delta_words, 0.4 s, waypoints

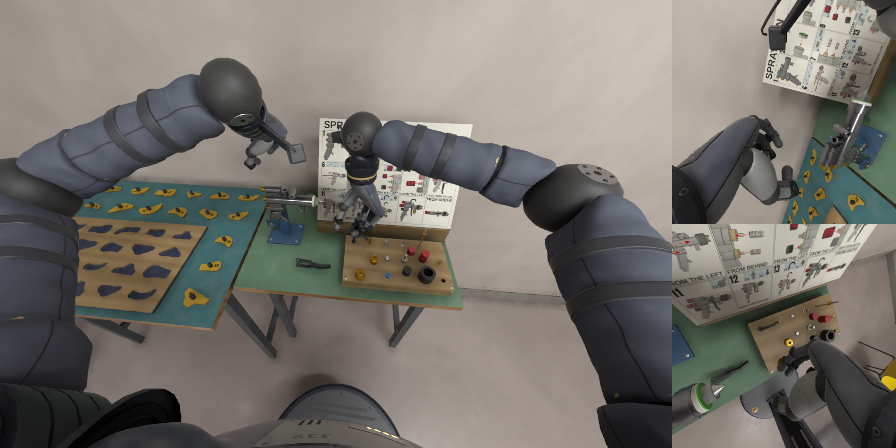R 24 405 355, -49 80 -35, 76 59 26, 34, tips 15 23 124, 23 72 126, 6 72 125, -10 40 66, -21 39 59. L -164 272 443, -47 85 23, -44 0 -90, 18, tips 17 -24 106, 17 -70 107, 6 -43 75, -10 -40 66, -22 -39 60. Base. Camera 1394, 0 74 67, 100 0 0

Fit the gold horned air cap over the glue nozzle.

R right 24 down 40 near 27 tipaway 15 ccw 17 tipright 10 open 2t500499500i500501500m500500500r500500500l500500500 L right 0 close 1t500500500i500500500m500500500r500500500l500500500 B500500500
